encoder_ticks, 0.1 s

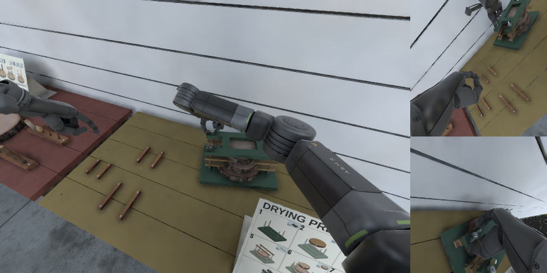R joints 75 2 -77 63 38 -111 116, 565 -47 202, 0 0 -100, 44 -90 0, 44, tips 16 18 125, 24 77 125, 7 76 125, -10 41 64, -22 39 59. L joints -18 114 16 109 116 -55 -13, 401 371 337, -17 12 -98, -80 56 21, 0, tips 33 -78 94, 28 -110 121, 5 -40 64, -10 -37 59, -22 -37 55. Torso joints 391. Base. Camera 76 1 683, 68 -3 -73, -4 -100 0
2896,2066,1166,2761,2475,780,3365,44,16,18,125,24,77,125,7,76,125,-10,41,64,-22,39,59,1838,3349,2235,3283,3371,1423,1901,0,33,-78,94,28,-110,121,5,-40,64,-10,-37,59,-22,-37,55,391,0,0,2048

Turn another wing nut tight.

2939,2067,1140,2767,2532,765,3380,33,16,22,124,24,72,125,4,71,124,-10,41,65,-21,39,59,1834,3348,2235,3278,3372,1424,1896,0,33,-78,95,29,-109,121,5,-40,64,-10,-38,59,-22,-37,55,392,0,0,2047
